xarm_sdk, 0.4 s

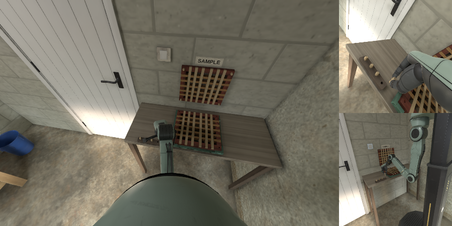R 529 74 90, 1 0 -100, 97 23 1, 0, tips 19 42 148, 22 69 150, 8 53 79, -14 49 71. Base. Head 1 49. Camera 107 2 796, 66 1 -76, 2 -100 0
arm.set_servo_cartesian([529.0, 73.8, 90.5, 179.2, -0.1, 103.0])
arm.set_gripper_position(0)
arm.move_thumb(19.4, 42.4, 148.1)
arm.move_index(21.6, 69.1, 149.9)
arm.move_middle(8.4, 52.5, 79.5)
arm.move_ring(-13.8, 49.4, 71.2)
base.move(0.0, 0.0, 0.0)
head.move(1.3, 49.1)

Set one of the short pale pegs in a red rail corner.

arm.set_servo_cartesian([575.4, -17.8, 103.6, 179.1, -0.3, 98.3])
arm.set_gripper_position(3)
arm.move_thumb(21.2, 54.4, 144.5)
arm.move_index(23.4, 58.0, 146.2)
arm.move_middle(8.4, 53.7, 75.3)
arm.move_ring(-13.8, 51.1, 67.4)
head.move(1.3, 49.2)
